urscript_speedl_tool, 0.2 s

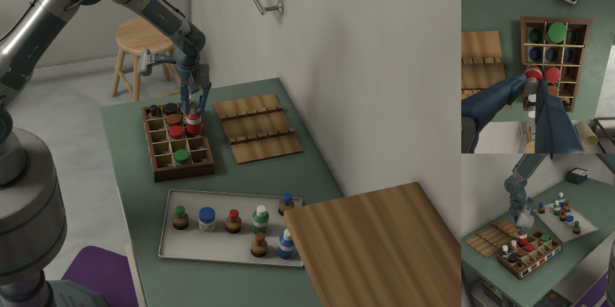R -77 1284 1434, 1 100 -1, -100 1 4, 23. Base. Camera 1432, 3 72 70, 100 -4 0

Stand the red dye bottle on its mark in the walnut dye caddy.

speedl(in_tool([-0.006, 0.006, 0.007, 0.00, 0.00, 0.00]), a=5)
rq_move(202)
set_base([0.000, 0.000, 0.00])
